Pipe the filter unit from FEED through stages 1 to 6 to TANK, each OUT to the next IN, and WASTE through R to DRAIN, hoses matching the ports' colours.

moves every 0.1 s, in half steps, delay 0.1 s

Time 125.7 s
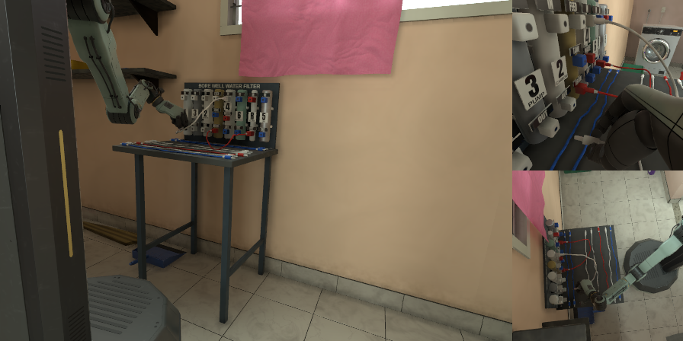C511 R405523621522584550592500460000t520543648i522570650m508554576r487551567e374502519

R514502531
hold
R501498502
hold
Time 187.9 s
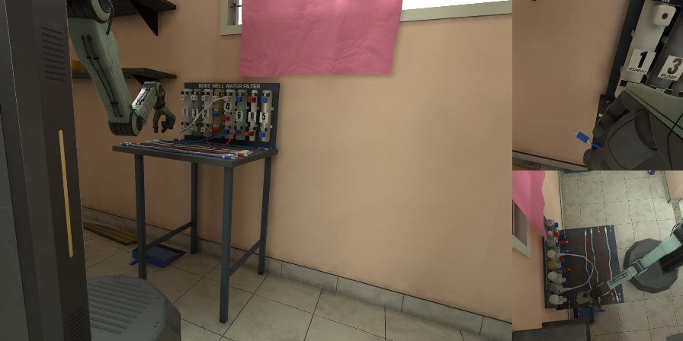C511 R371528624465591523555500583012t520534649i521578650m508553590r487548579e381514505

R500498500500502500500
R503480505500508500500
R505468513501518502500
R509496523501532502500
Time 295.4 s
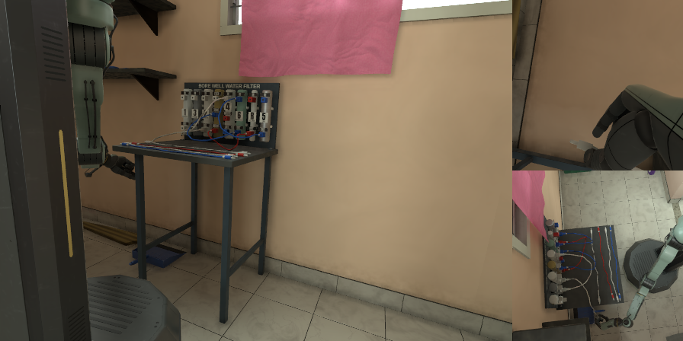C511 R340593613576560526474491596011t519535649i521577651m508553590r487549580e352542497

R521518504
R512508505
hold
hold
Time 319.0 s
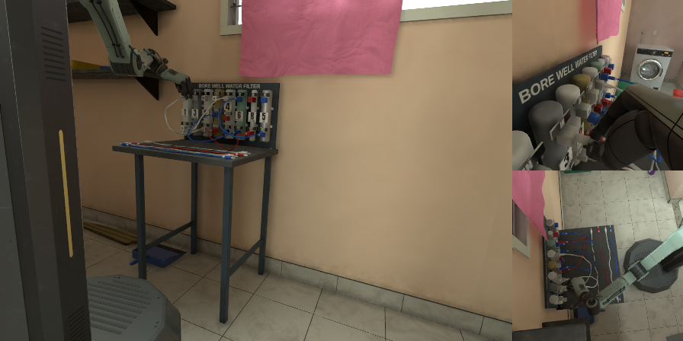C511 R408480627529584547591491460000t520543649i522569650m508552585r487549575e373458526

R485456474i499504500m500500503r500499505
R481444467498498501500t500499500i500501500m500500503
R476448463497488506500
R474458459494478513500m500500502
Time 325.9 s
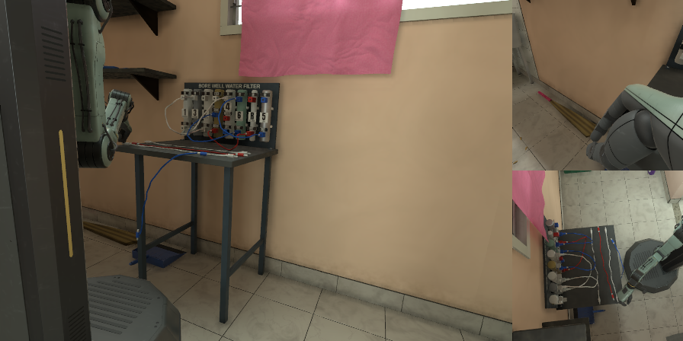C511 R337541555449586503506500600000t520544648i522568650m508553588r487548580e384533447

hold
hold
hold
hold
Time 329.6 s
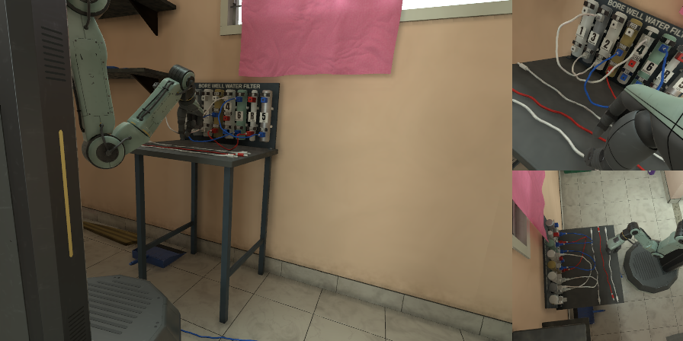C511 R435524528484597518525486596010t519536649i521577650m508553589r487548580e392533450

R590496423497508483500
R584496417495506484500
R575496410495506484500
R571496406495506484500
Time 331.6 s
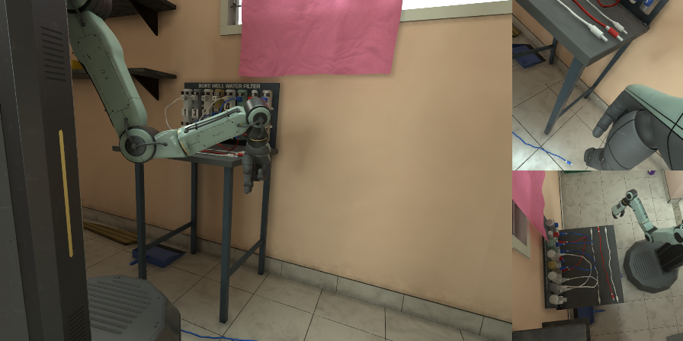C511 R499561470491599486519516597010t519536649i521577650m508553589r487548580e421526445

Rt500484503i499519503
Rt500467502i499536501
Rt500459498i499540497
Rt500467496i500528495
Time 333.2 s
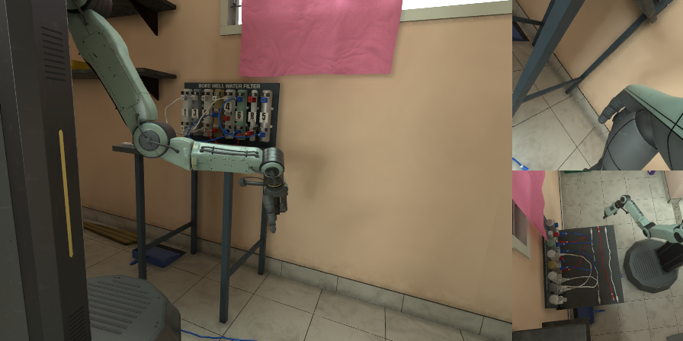C511 R525597477517599498511500599053t520506649i520605650m508553589r487548580e434520446

R532544512499502487500t501511487i501490487
Rt502510483i502491483
Ri502491489
R500498500t501506493i502491495
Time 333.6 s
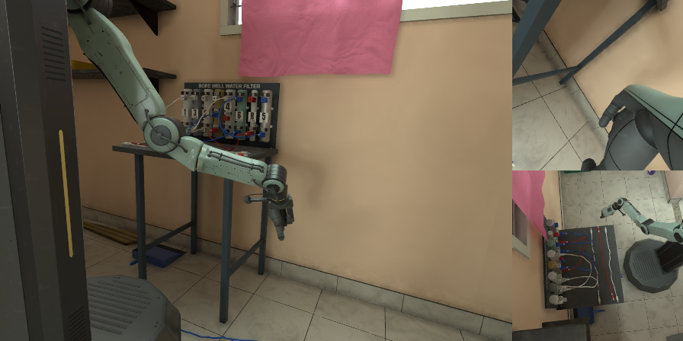C511 R531604479524597497512500599032t521521633i521590633m508553589r487548580e437518447

Rt500507497i501491499
Rt501510498i501495499
R501502502t500499500i500499499
R500504500t501504498i501493498m500500498r500500498
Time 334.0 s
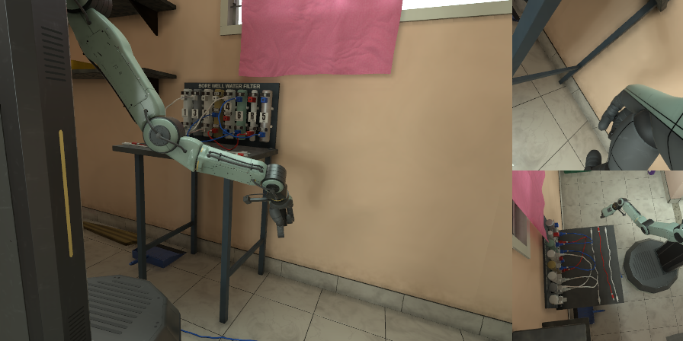C511 R531604479524597497512500599018t522529629i523581630m508553589r487548580e437518447

R500510500t500499500i500499501m499500500r500499500e500512500
R500518500t500504500i500500501m500500501r500500501e500522500
R500524500t500502500i500499500m500500501r500500501e498528501
R500528500t501509497i502491496m500500497r500501497e500532500
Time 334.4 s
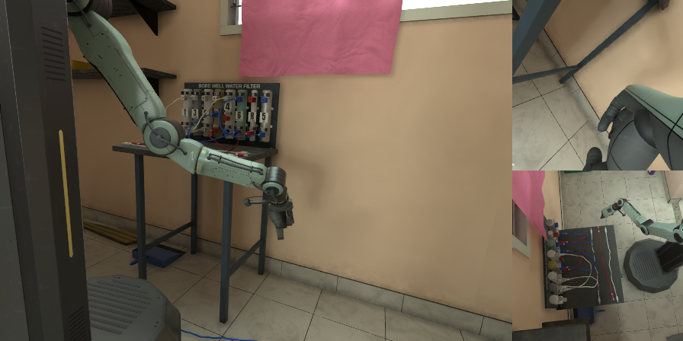C511 R531607479524597497512500599017t522530629i523580630m508553589r487548580e437522447

R500534500t500501500i500501500m499500500r500500499e500538500
R500542500m500500501r500500501e501540502
R500548500e503540501
R500552500e505538501
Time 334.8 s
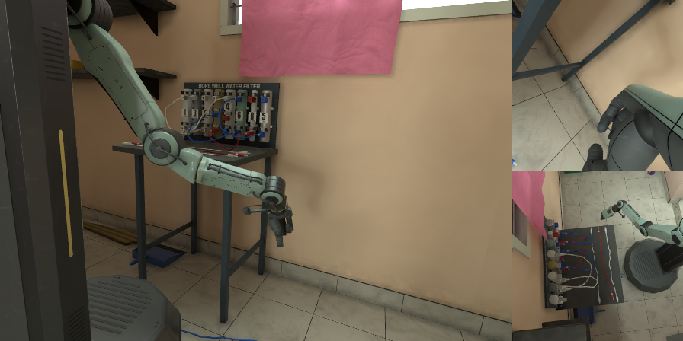C511 R531616479524597497512500599014t523533628i523579630m508553589r487548579e438531447

R500544500e503540501
R500540500e500540500
R500540500e500540500
R500540500e500540500
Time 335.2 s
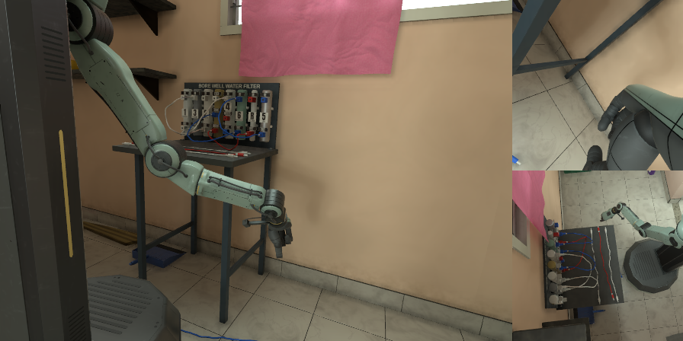C511 R531626479524597497512500599015t522532629i523580630m508553589r487548580e438539447

R500540500e500540500
R500538500e498540501
R500538500e500540500
R500538500e500540500
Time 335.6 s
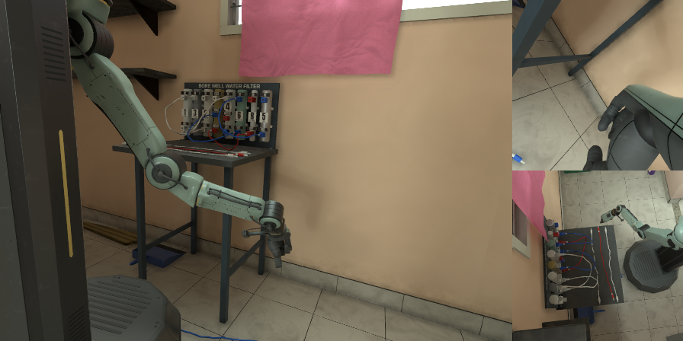C511 R531635479524597497512500599015t522532629i523580630m508553589r487548580e438548447

R500538500e498540501
R500540500e500540500
R498542501e500540500
R500540500e500540500
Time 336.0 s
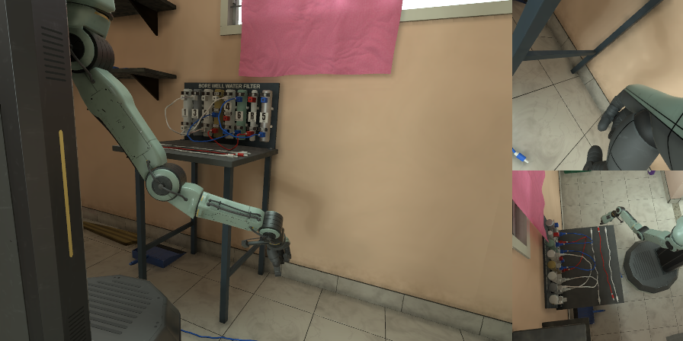C511 R531644479524597497512500599015t522532629i523580630m508553589r487548580e438557447

R500538500e500540500
R500538500e500540500
R500538500e498540501
R500538500e498540501
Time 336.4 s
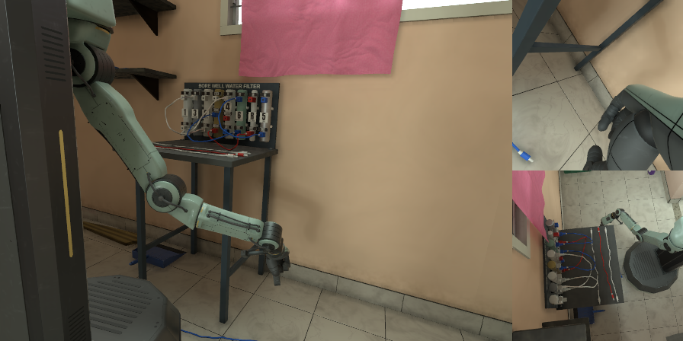C511 R531652479524597497512500599015t522532629i523580630m508553589r487548580e438565447

R500538500e500540500
R500538500e500540500
R500538500e500540500
R500542500e500540500
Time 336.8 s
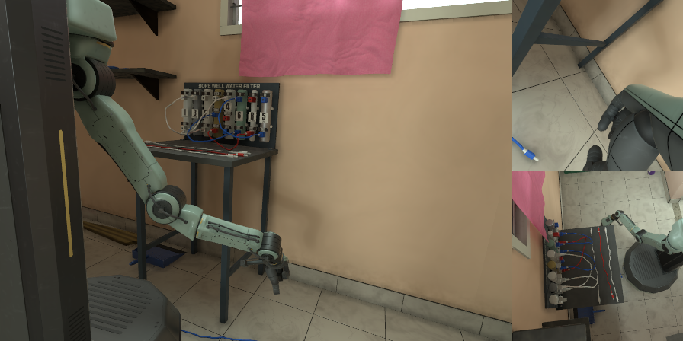C511 R531661479524597497512500599015t522532629i523580630m508553589r487548580e438574447

R500542500e500542500
R500542500e500542500
R500538500e498542501
R500540500e500540500
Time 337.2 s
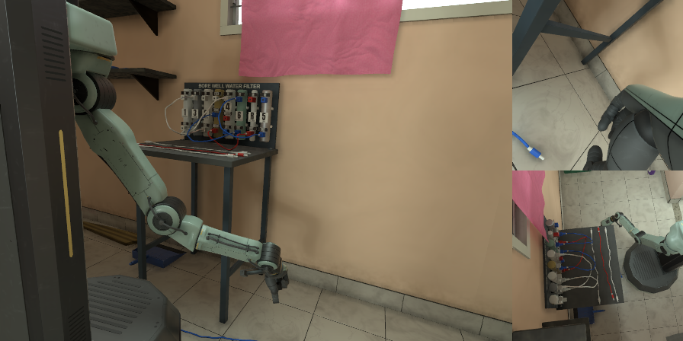C511 R531670479524597497512500599015t522532629i523580630m508553589r487548580e438583447

R500540500e500540500
R500538500e500540500
R500538500e500540500
R500540500e500540500
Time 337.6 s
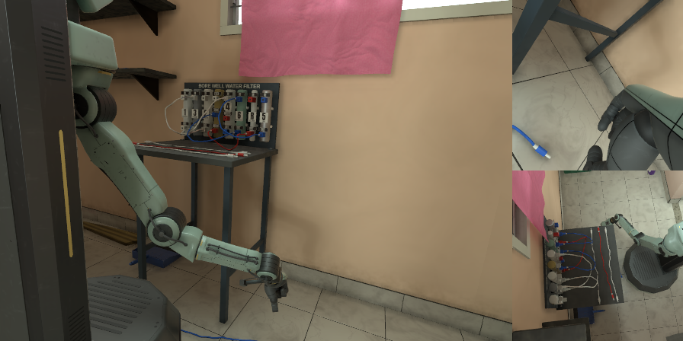C511 R531679479524597497512500599015t522532629i523580630m508553589r487548580e438592447

R500542500e500540500
R500540500e498542501
R500540500e500542500
R500540500e500542500
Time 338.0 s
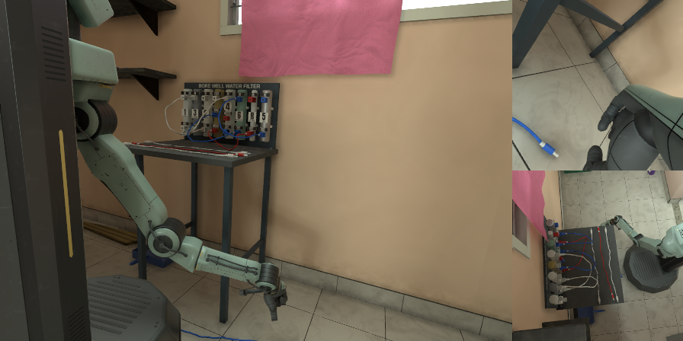C511 R531688479524597497512500599015t522532629i523580630m508553589r487548580e438601447

R500542500e500542500
R500540500e498542501
R500540500e498542501
R500536500e498542501
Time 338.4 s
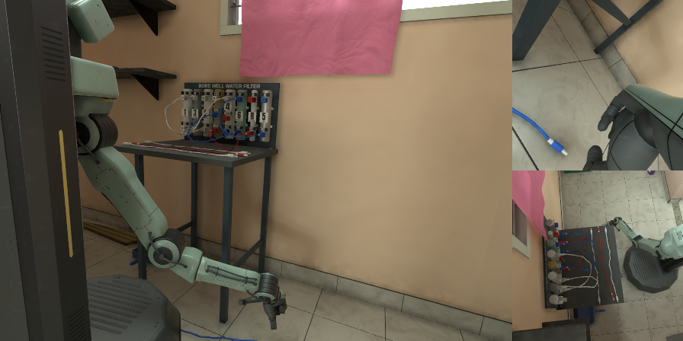C511 R531697479524597497512500599015t522532629i523580630m508553589r487548580e438610447

R500530500e496544500
R500522500e496536500
R498518501e498522501
R500512500e500510500
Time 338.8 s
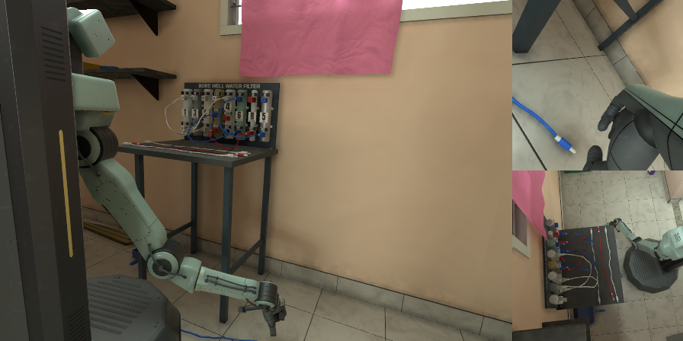C511 R531703479524597497512500599015t522532629i523580630m508553589r487548580e437618447

hold
hold
hold
R500506500
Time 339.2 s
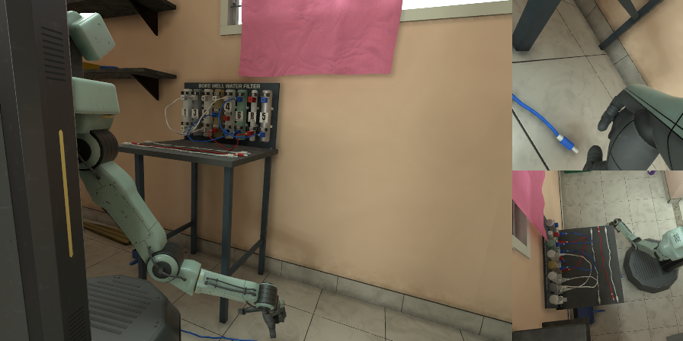C511 R531704479524597497512500599015t522532629i523580630m508553589r487548580e437618447

R500518500e500518500
R500532500e498536501
R498538501e498542501
R500528500e500532500
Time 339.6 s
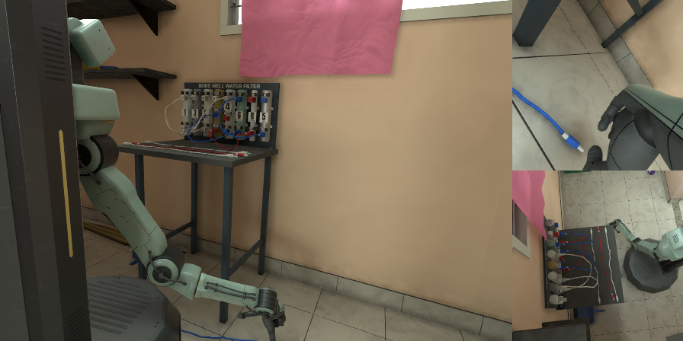C511 R531710479524597497512500599015t522532629i523580630m508553589r487548580e438624447

R500514500e500516500
hold
hold
R500500500
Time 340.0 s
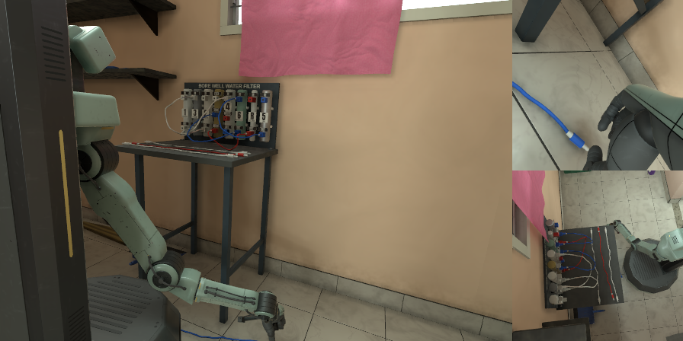C511 R531712479524597497512500599015t522532629i523580630m508553589r487548580e437626447

hold
R500502500t500501500i500499500
R497516502501498502500t500502500i500498500r500500499
R492530502503498501500t501508498i501493498m500500497r500500497
R489536502505498501500t500501500i500499500m500499500r500499500
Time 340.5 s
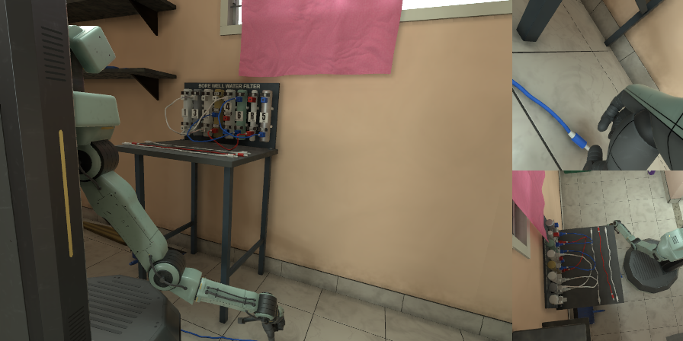C511 R530715480523597499511499599011t523535628i524577630m508553589r487549579e439625447

R489536502505498501500m500500501r500500501
R497532502
R500528500
R500516500
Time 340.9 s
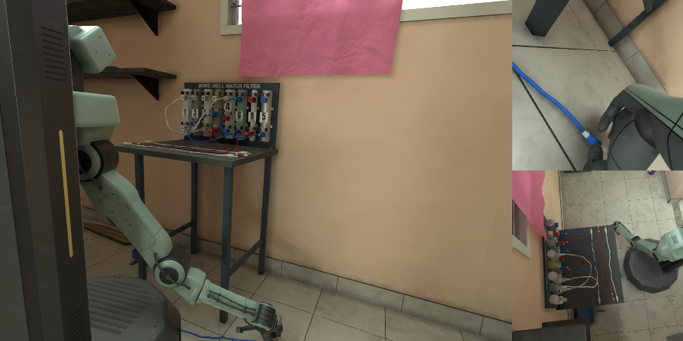C511 R529722480523597501511496599012t522534629i523578630m508552590r487548580e444621446

hold
hold
hold
R500502500
hold
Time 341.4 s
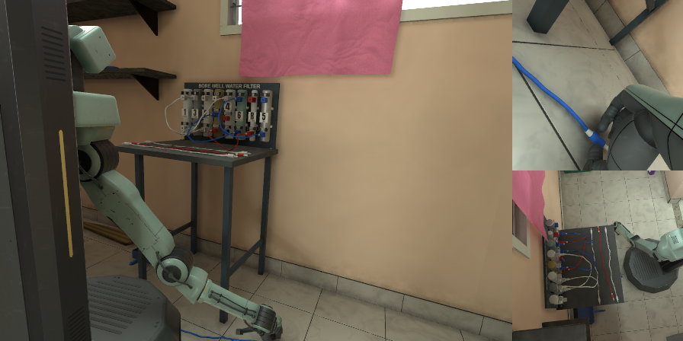C511 R529723480523597501511496599012t522534629i523578630m508553590r487548580e445621446

R500500500
R500500500
hold
R500502500
hold
R500502500
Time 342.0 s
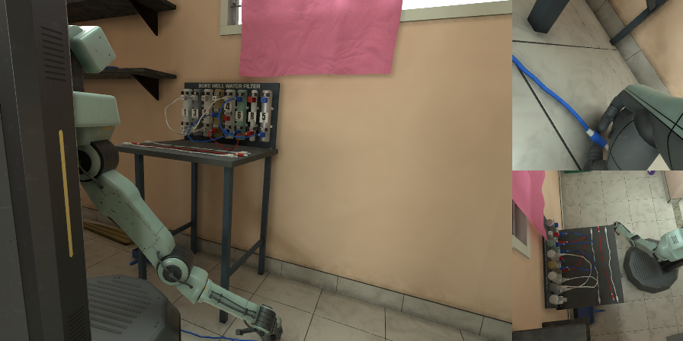C511 R529723480523597501511496599012t522534629i523578630m508553590r487548580e446621446

hold
hold
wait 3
R502502499
hold
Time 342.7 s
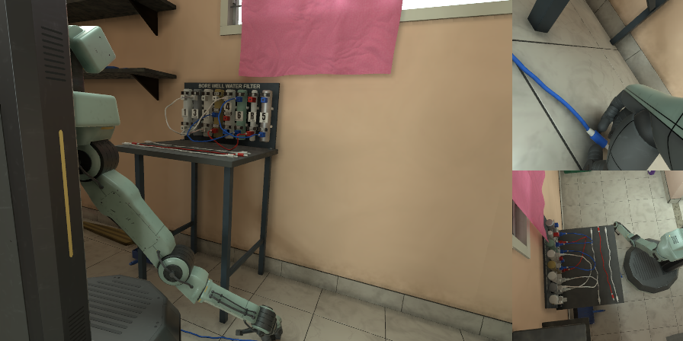C511 R529724480523597501511496599012t522534629i523578630m508553590r487548580e446620446

R500502500
hold
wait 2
R500502500
Ri500501501
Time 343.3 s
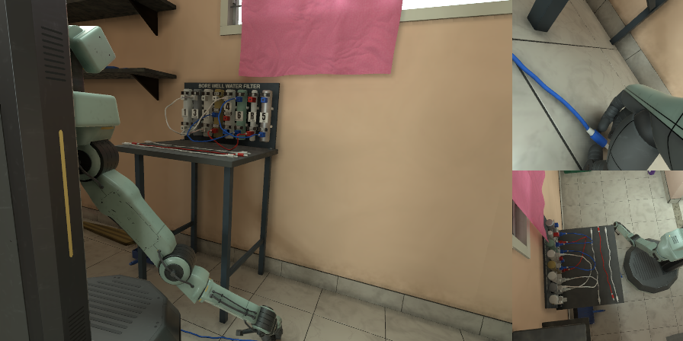C511 R529724480523597501511496599012t522534628i523578630m508553590r487548580e447620446

hold
hold
Ri499501501
hold
hold
Rt500500501
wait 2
Rt500503500i500497500
Rt500505500i501495500
hold
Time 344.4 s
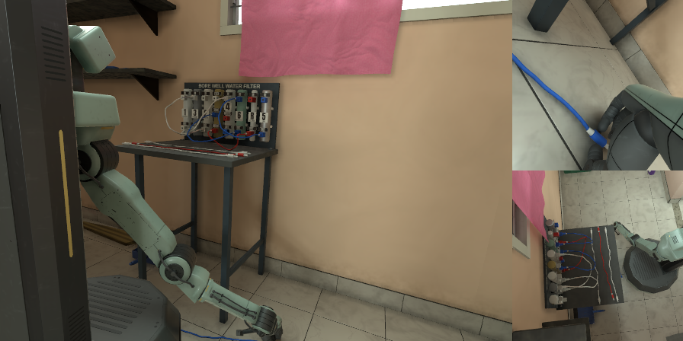C511 R529724480523597501511496599011t522535629i523577630m508553590r487548580e447620446

Ri501495500
R497502499i500495500
Rt500501500i500495500
Rt500502500i500495500
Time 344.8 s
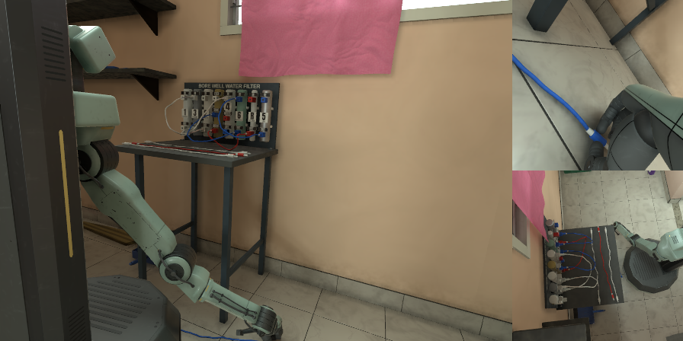C511 R529724480523597501511496599004t522539629i524572630m508553590r487548580e446620447

Rt500503500i501495500
Rt500499500i500499500
Rt500501499i500498499m500500499r500500499
R499502498t500503498i500497498m500499496r500500496
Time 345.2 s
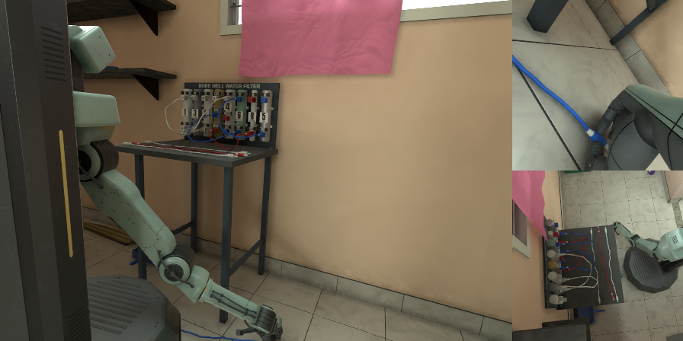C511 R529724480523597501511496599002t522540629i524570631m508553590r487548580e446620447

hold
Rt501504499i501497499m500500496r500500496
Rm500500496r500500497
Rt500502500i500498500m500500496r500500497
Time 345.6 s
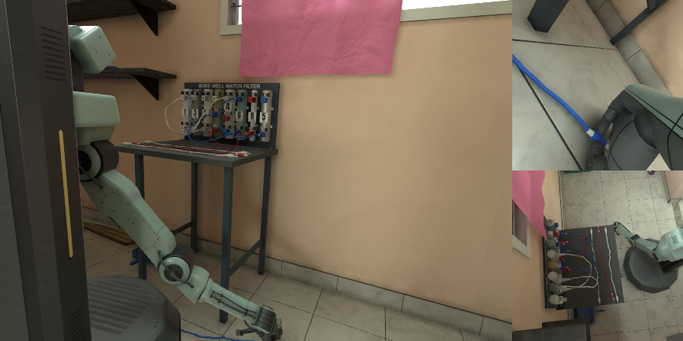C511 R529724480523597501511496599001t522541628i525569630m508552585r487549575e446620446

Rt500502499i500497499m500500496r500501497
Rt500503499
Ri501496499m500501498r500501498
Rm500501498r500501498
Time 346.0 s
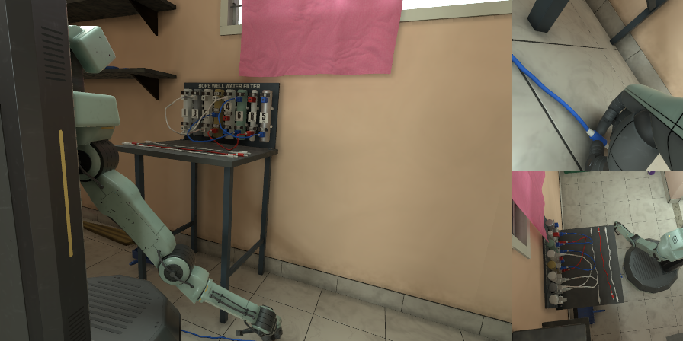C511 R529724480523597501511496599001t522541629i524569630m508552580r487549572e446620446

Rm500501498
hold
hold
R500494500
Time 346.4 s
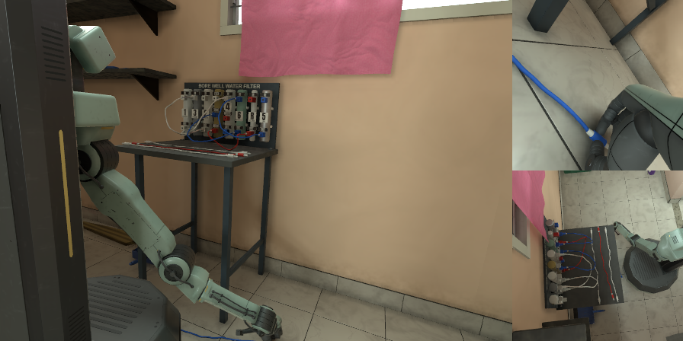C511 R529724480523597501511496599001t522541629i525569630m508553578r487550570e446620447

R499488498
R500484500t501503499i500498499
R500484500t501502499m500500502r500500501
R500484500r500500502
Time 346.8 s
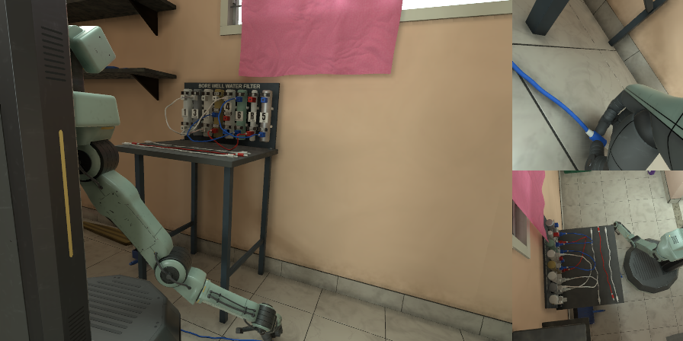C511 R529721480523597501511497599001t522541629i525569631m508553579r487550570e443623446

R500482500m500499503
R500480500r500499502
R500480500
R501476502
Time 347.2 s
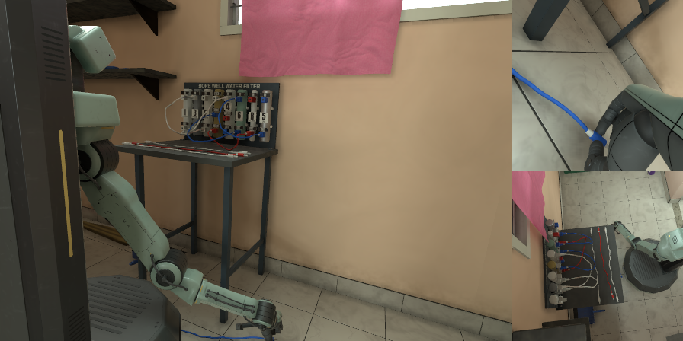C511 R529716480523597501511497599001t523540629i524569631m508552581r487549573e439625446

R501476502
R500486500
hold
hold
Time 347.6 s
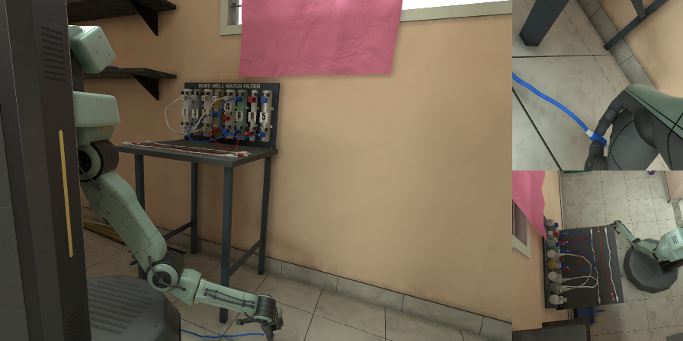C511 R529713480523597501511496599001t523540629i524569631m508552581r487549573e438626446

hold
R500488500
R500478500t500503499
R500472500i500497499m500501499r500501499
R500468500
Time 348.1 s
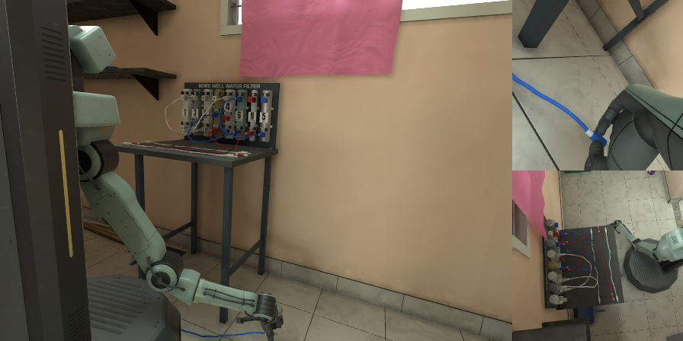C511 R529710480523597501511496599001t523540629i524569631m508552581r487549573e436627446

R500462500
R500456500r500500499
R500450500
R500450500t501504498i501497498m500500499r500500499
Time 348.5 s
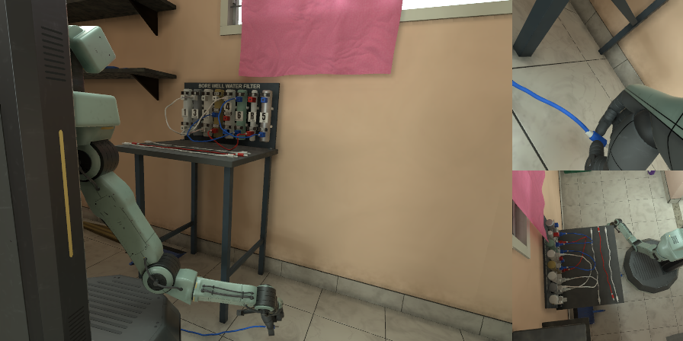C511 R529701480523597501511496599001t522540629i524569631m508553581r487550571e433629446

R500468500t501505498i501496498m500500498r500501498
Ri501495498m500500497r500501498
Ri501496498m500501497r500501498
Rt500503499i500497499m500500499
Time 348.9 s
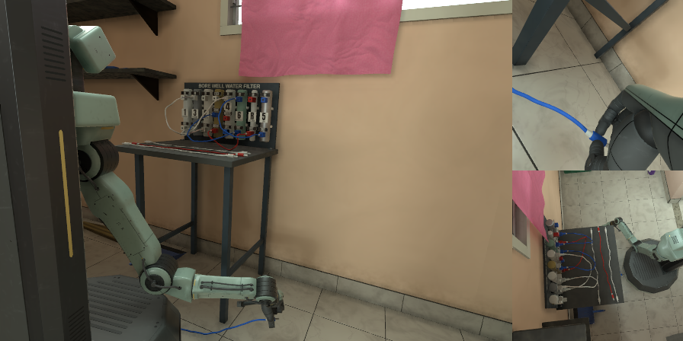C511 R529696480523597501511497599001t523541629i525569631m508553578r487551569e432629446

Rm500500501r500500501
R500496500r500499501
R500490500m500500502r500499502e502490499
R500484500e502482499
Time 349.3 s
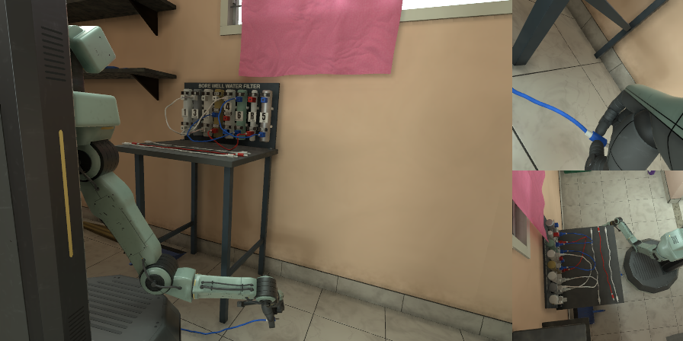C511 R529695480523597501511496599001t522541629i524569631m508554578r487551570e432628446

R500478500e502476499
R500472500e502470499
R500464500e502464499
R500460500e502460499
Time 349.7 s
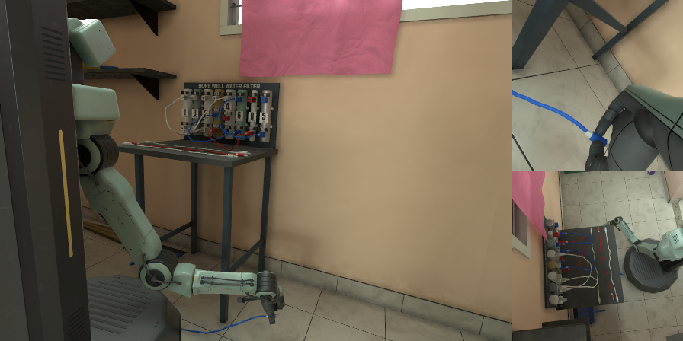C511 R529690480523597501511496599001t522541629i524569631m508553579r487550571e432622446

R500454500e500458500
R500448500e500458500
R500450500e500458500
R500456500e502458499
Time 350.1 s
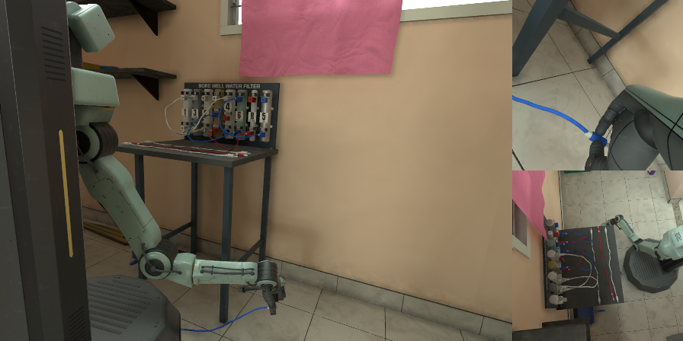C511 R529679480523597501511496599001t522541629i524569631m508553579r487550571e432613446

R500460500e502458499
R500460500e502458499
R500460500e500458500
R500458500e500458500
